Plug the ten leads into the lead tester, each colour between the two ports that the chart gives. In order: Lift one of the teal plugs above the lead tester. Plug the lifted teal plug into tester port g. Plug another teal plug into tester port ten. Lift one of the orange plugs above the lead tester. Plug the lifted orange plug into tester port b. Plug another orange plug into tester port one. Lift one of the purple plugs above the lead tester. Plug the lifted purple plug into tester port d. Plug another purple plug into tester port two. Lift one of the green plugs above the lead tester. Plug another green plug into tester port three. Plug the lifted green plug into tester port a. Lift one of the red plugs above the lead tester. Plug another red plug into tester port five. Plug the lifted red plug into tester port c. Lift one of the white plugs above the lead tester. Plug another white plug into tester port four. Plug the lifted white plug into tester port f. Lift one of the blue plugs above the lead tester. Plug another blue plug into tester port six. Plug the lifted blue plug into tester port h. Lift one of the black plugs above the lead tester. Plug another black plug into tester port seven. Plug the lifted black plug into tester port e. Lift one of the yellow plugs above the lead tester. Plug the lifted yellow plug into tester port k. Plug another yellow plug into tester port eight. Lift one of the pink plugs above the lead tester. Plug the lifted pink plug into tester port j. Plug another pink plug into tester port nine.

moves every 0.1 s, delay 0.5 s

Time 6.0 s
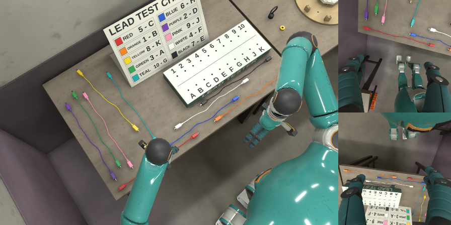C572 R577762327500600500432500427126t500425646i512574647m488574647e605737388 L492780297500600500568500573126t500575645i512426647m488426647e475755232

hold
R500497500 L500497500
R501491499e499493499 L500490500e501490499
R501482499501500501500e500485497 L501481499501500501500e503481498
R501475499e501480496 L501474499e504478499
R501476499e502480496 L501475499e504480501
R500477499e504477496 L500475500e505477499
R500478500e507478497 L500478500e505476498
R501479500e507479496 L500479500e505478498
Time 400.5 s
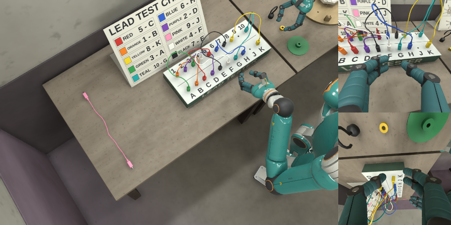C572 R620805453459587472556500417036t500473646i512526647m488526647e718741467 L575807392462554575589501545026t500522645i512479647m488479647e601819287

R489501468500507499500 L457500471487498494500
R489501472500505498500 L457501471487497494500
R492502477500504498500 L458500472488497494500e471477494
R495501485501503499500 L459499472488498494500e468469487
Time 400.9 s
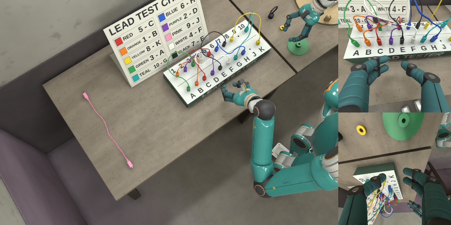C572 R625805442459589478547500412036t500473646i512526647m488526647e721737466 L560807381465568564588500547026t500522645i512479647m488479647e588812285

R497501491 L458500471487498493500e467461484
L457499471487497494500e472460488
R500501499499500500500 L459503472487497494500e476463492
L461506474488498493500e479466497
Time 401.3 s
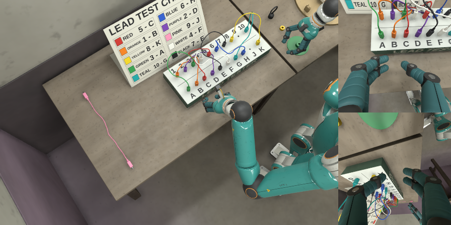C572 R621805426459590483537500407036t500473646i512526647m488526647e712741468 L539807366472584547586501551026t500522645i512479647m488479647e576804283

L462509474487498493500e483473506
L464515477486497493500e487480516
L467520480486497493500
L473520484487498494500
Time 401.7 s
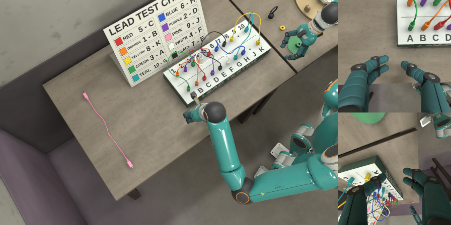C572 R620806422459590485535500406036t500473646i512526647m488526647e708744468 L523807354479593532585501553026t500522645i512479647m488479647e563789277

L480516487490498495500
L487510491493499497500
L492506494496499499500
L497503497
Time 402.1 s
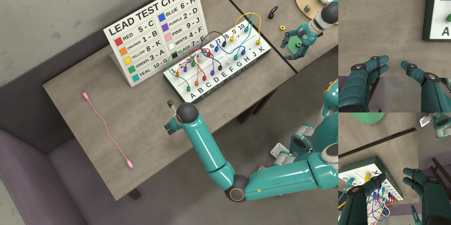C572 R620806422459590485535500406036t500473646i512526647m488526647e708744468 L505812341490599510583503556026t500522645i512479647m488479647e555776280

L499501499499500500500
L500500500
hold
hold
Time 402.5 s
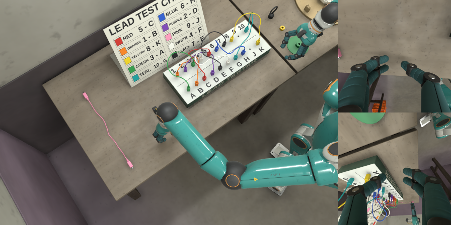C572 R620806422459590485535500406036t500473646i512526647m488526647e708744468 L497818335499600496582504558026t500522645i512479647m488479647e552772289

hold
B500502500
B502506500
B503511500
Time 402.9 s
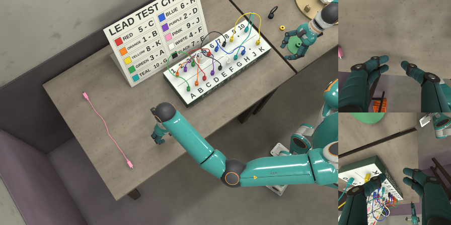C572 R620806422459590485535500406036t500473646i512526647m488526647e708744468 L495819333499600493581505558026t500522645i512479647m488479647e552771290

B505517500
B507523500
B508528500
B508531500
B509533500
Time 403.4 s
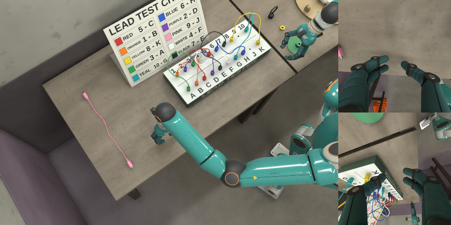C572 R619806421459590484535500406036t500473646i512526647m488526647e707744467 L495819333499600493581505558026t500522645i512479647m488479647e551771289

B510534500
B510535501
B510535501
B509533500
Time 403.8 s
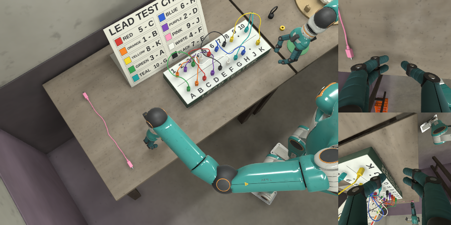C572 R611806416459590484535500406036t500473646i512526647m488526647e699744462 L487819328499600493581505558026t500522645i512479647m488479647e543771283

B509530500
B508526500
B506522500
B504517500
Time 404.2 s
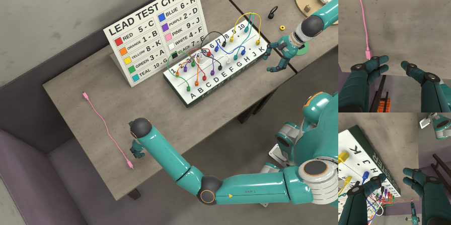C572 R598806407459590484535500406036t500473646i512526647m488526647e687744453 L474819318499600493581505558026t500522645i512479647m488479647e531771274

B503511500
B502505500
hold
hold
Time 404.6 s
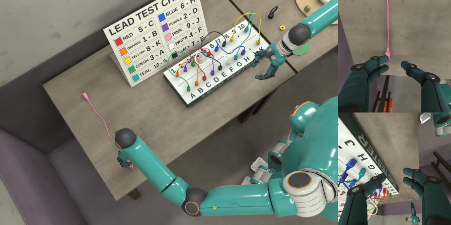C572 R587806399459590485535500406036t500473646i512526647m488526647e675744445 L462819310499600493581505558026t500522645i512479647m488479647e519771266

hold
hold
hold
hold
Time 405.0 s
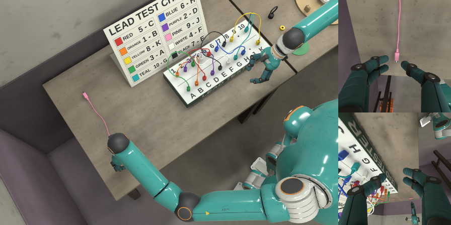C572 R582806395459590485535500406036t500473646i512526647m488526647e671744442 L458819307499600493581505558026t500522645i512479647m488479647e515771263

hold
L501505500t500499500
L501511500500501500500t500498500i500501500m500501500
L501518500t500497499i500503499m500503499
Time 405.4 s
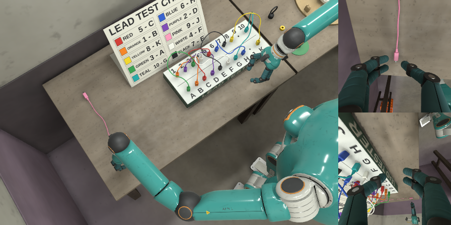C572 R583806396459590484535500406036t500473646i512526647m488526647e671744442 L458819307499600493581505558026t500522645i512479647m488479647e515771263

L500522500500501501500t500499500i500501500m500501500
L500519500500501501500t500497499i500503499m500503499
L500512500t500502501i500499500m500499500
L500509501t500501501
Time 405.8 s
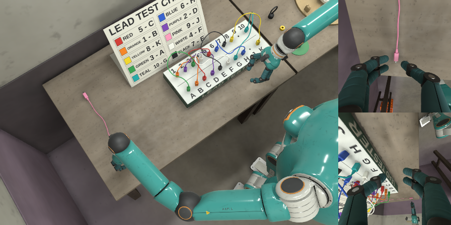C572 R583806396459590484535500406036t500473646i512526647m488526647e671744442 L458821307499600493582505558026t500522645i512479647m488479647e515772263

L500509501t500501501i500499501m500499501
L499507500
L499504500
hold
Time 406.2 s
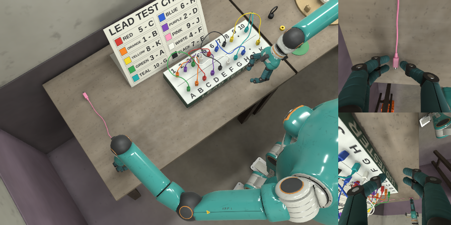C572 R582806396459590484535500406036t500473646i512526647m488526647e671744442 L458828307499600493582505556022t500520645i512481646m488481646e516775263

hold
Lt500496501i500505500m500505500
Lt500496501i500506500m500506500
Lt500495500i500506500m500506500
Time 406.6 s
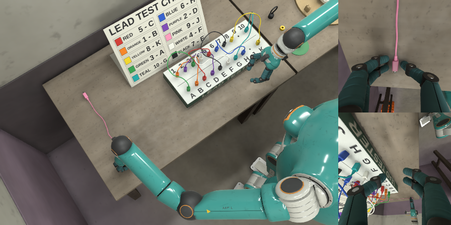C572 R583806396459590484535500406036t500473646i512526647m488526647e671744442 L458831308498600493582505556024t500521645i512480647m488480647e517776264

L499504499t500494500i500506500m500506500
Lt500494500i500506500m500506500
Lt500494500i500506500m500506500
Lt500496499i500503499m500503499
Lt500490495i500507496m500507496
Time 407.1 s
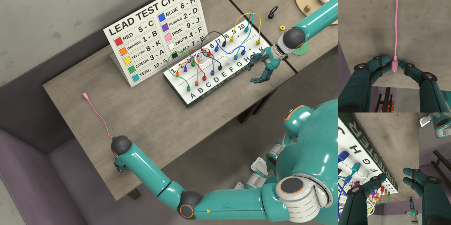C572 R583806396459590484535500406036t500473646i512526647m488526647e671744442 L458831308499600493583505556017t500519646i512485647m488485647e517776264

Lt500484492i500511494m500511494
Lt500483492i500512494m500512494
Lm500512495
L500502498
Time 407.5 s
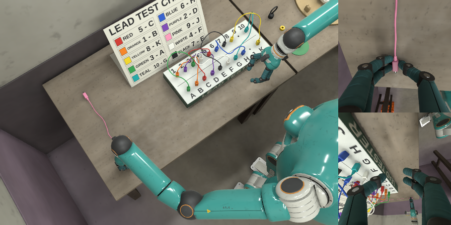C572 R583806396459590484535500406036t500473646i512526647m488526647e671744442 L458831308499600494583505556010t500516647i512489648m488489648e517776264

L500496498
L499489498500500500500
L499476499505501503500t500487495i500510496m500510496
L501466500511502506500t500489496i500508497m500508497
L501459499514502507500m500509496
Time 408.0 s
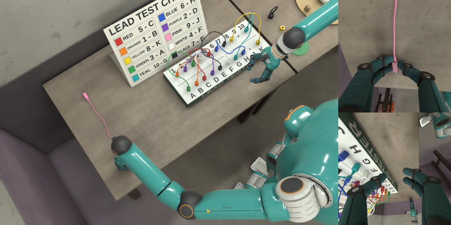C572 R583806396459590484535500406036t500473646i512526647m488526647e671744442 L458831308498600493582505556007t500514645i512490646m488490646e517776264

L500455501516502507500t500487494i500510496m500510496
L500451504516503508500t500485493i500511495m500512495
L499449506516503508500t500484493i500512495
L497449507516502508500
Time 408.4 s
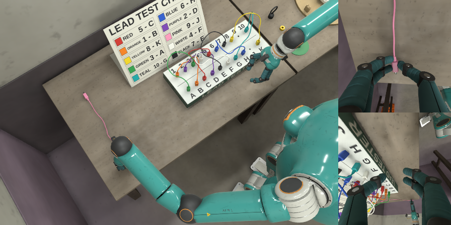C572 R582806396459590484535500406036t500473646i512526647m488526647e671744442 L458824308495600498583505556007t500514645i512490646m488490646e516775261

L496451508516502507500t500487495i500510496m500510496e500492488
L497454508516503507500t500490496i500508497m500509497e501494489
L498457509516503508500
L499461510516503508500
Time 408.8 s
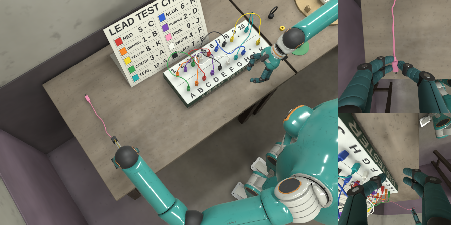C572 R582806396459590484535500406036t500473646i512526647m488526647e671744442 L458804309483596521585503553007t500514645i512490646m488490646e518774249

L501466512516502507500m500509496
L503469514515502507500
L505471514515502508500
L508474512514503508500
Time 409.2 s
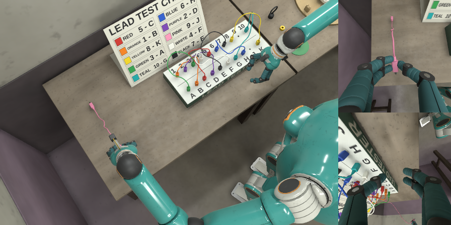C572 R583806396459590484535500406036t500473646i512526647m488526647e671744442 L456785313475587541586501551007t500514645i512490646m488489647e518771243

L511478510514503507500
L513480510514502506500
L514482510513502506500
L516483509510505505500
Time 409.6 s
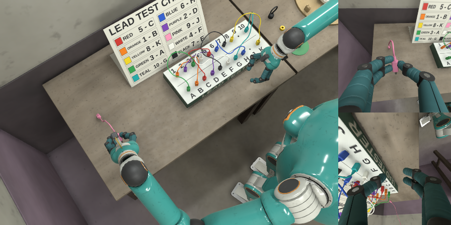C572 R582806396459590484535500406036t500473646i512526647m488526647e671744442 L457767319466570563588500548007t500514645i512490646m488489647e519772242

L519484509508508504500
L522485509507509502500
L525485509507510502500
L530485510506512502500
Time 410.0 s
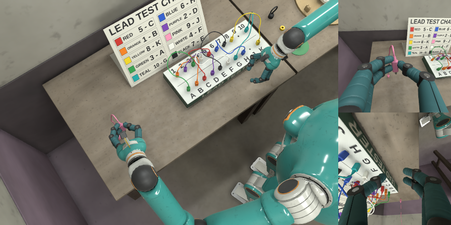C572 R582806396459590484535500406036t500473646i512526647m488526647e671744442 L462757324462551577590500545007t500514645i512490646m488489647e522778242

L533486510506513501500
L536487510506514501500
L538490511505515501500
L541492514505515500500
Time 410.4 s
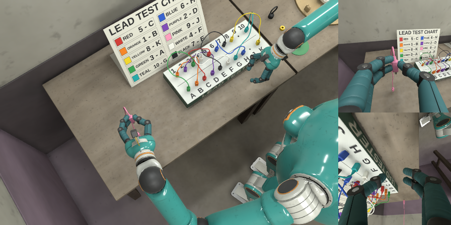C572 R582806396459590484535500406036t500473646i512526647m488526647e671744442 L470750328469540586594500534007t500514645i512490646m488489647e524782243

L544494517505516500500
L546496520504517500500
L546497522503518500500
L545497524504518499500e501508526
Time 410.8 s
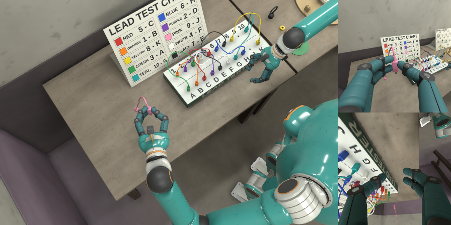C572 R582806396459590484535500406036t500473646i512526647m488526647e671744442 L483744332483532593598500518007t500514645i512490646m488489647e525785245

L545499527504517499500
L543500529503517499500
L542501529502517499500
L540502529502516499500
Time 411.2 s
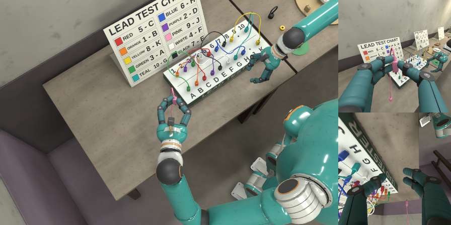C572 R583806396459590484535500406036t500473646i512526647m488526647e671744442 L505741341508525596600500491007t500514645i512490646m488489647e526788250

L539502530502516499500
L535502529502516499500e505503536
L530501528502516499500
L525502526502514499500
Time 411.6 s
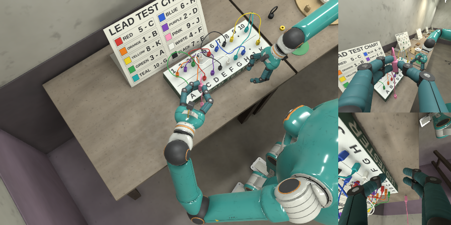C572 R582806396459590484535500406036t500473646i512526647m488526647e671744442 L523740352530520593595500469007t500514645i512490646m488490647e526791262

L521502523502511499500
L518502519501510499500
L514501516500510499500
L510502513500507499500
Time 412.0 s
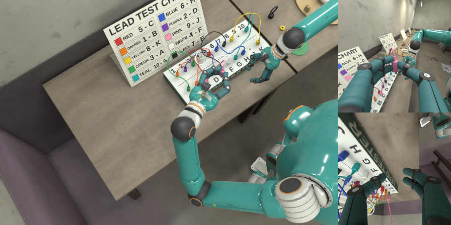C572 R583806396459590484535500406036t500473646i512526647m488526647e671744442 L541741366555517582583500444007t500514645i512490646m488490647e527792276

L508502510500504500500
L505501507500503500500
L503501505500503500500
hold
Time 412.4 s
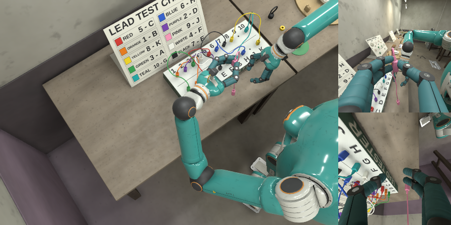C572 R583806396459590485535500406036t500473646i512526647m488526647e671744442 L551742375569514571572500430007t500514645i512490646m488490647e528791288

hold
L500500500
hold
hold
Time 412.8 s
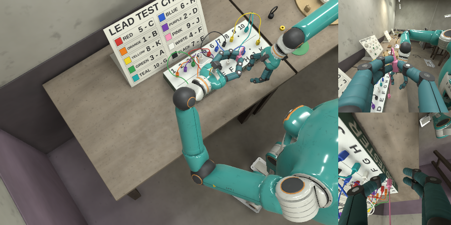C572 R583806396459590484535500406036t500473646i512526647m488526647e671744442 L554742379574514566567500425007t500514645i512490646m488490647e529789293

hold
hold
hold
hold
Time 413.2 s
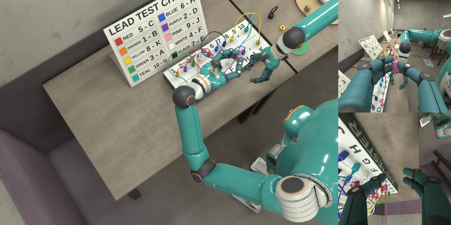C572 R582806396459590484535500406036t500473646i512526647m488526647e671744442 L554743380574514565566500425007t500514645i512490646m488490646e529789294

hold
hold
hold
hold
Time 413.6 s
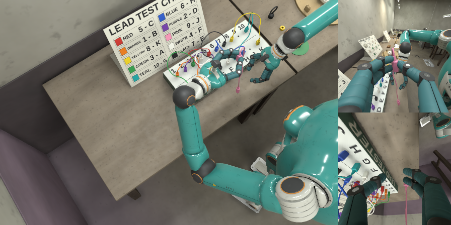C572 R583806396459590484535500406036t500473646i512526647m488526647e671744442 L554743380574514565566500425007t500514645i512490646m488490647e529789294

hold
Lt500489495i500509496m500508497
hold
hold
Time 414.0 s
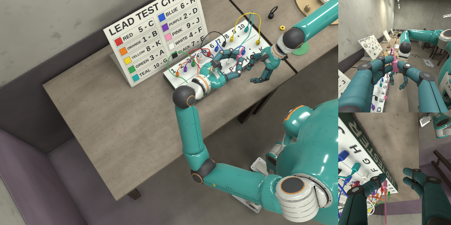C572 R583806396459590484535500406036t500473646i512526647m488526647e671744442 L554743380574514565566500425007t500514645i512490646m488490647e529789294

hold
hold
hold
hold
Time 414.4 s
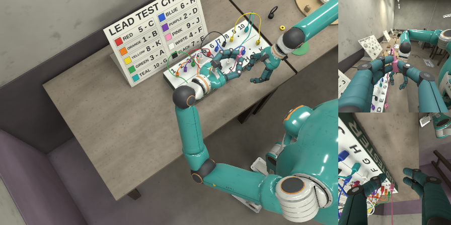C572 R582806396459590484535500406036t500473646i512526647m488526647e671744442 L554743380574514565566500425007t500514645i512490646m488489647e529789294

hold
hold
hold
hold
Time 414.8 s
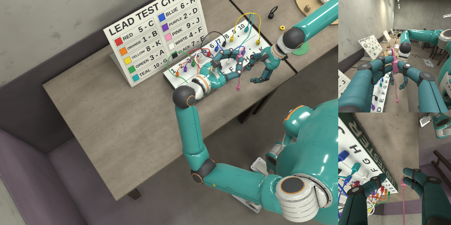C572 R582806396459590484535500406036t500473646i512526647m488526647e671744442 L554743380574514565566500425007t500514645i512490646m488489647e529789294

hold
hold
hold
hold
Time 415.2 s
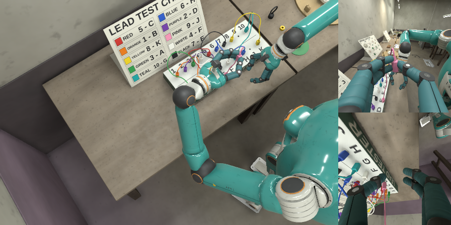C572 R582806396459590484535500406036t500473646i512526647m488526647e671744442 L554743380574514565566500425007t500514645i512490646m488489647e529789294

hold
hold
hold
hold
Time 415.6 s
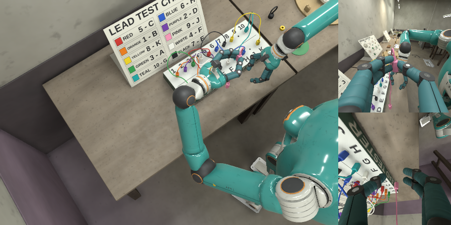C572 R582806396459590484535500406036t500473646i512526647m488526647e671744442 L554743380574514565566500425007t500514645i512490646m488489647e529789294

B500499500
B498495500
B497489500
B495483500
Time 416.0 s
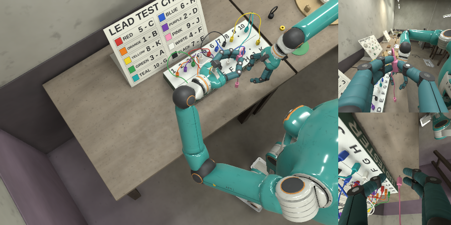C572 R582806396459590484535500406036t500473646i512526647m488526647e671744442 L554743380574514565566500425007t500514645i512490646m488489647e529789294

B493477500
B492473501
B491469501
B490467501
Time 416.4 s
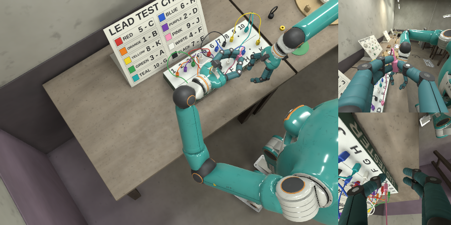C572 R583806396459590485535500406036t500473646i512526647m488526647e671744443 L555743380574514565566500425007t500514645i512490646m488489647e530789295

B490465500
B490464500
B490465500
B490467501
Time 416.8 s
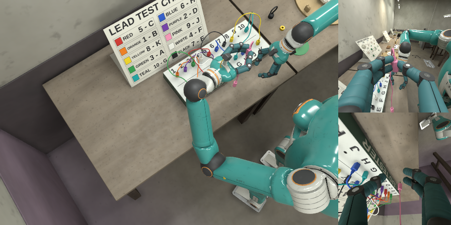C572 R591806402459590484535500406036t500473646i512526647m488526647e679744448 L562743385574514565566500425007t500514645i512490646m488489647e538789300

B491470501
B493474501
B494478500
B495483500
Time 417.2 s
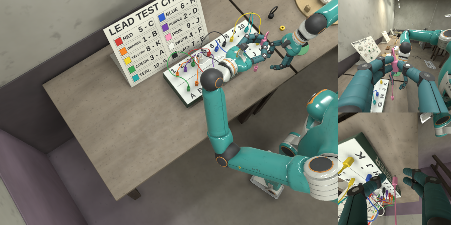C572 R605806412459590484535500406036t500473646i512526647m488526647e692744457 L577743396574514566566500425007t500514645i512490646m488489647e551789309

B497489500
B499495500
hold
hold
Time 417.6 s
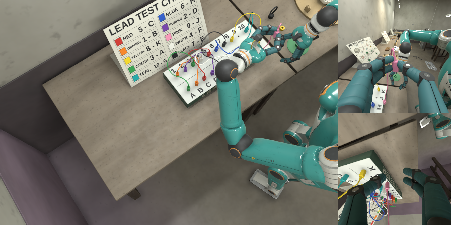C572 R616806419459590484535500406036t500473646i512526647m488526647e703744465 L588743403574514566566500425007t500514645i512490646m488489647e562789317

hold
hold
hold
hold
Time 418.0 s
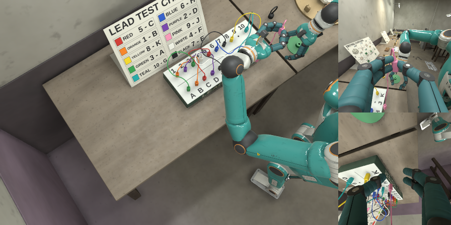C572 R620806422459590484535500406036t500473646i512526647m488526647e707744468 L591743406574514566566500425007t500514645i512490646m488489647e567789320

hold
hold
hold
hold
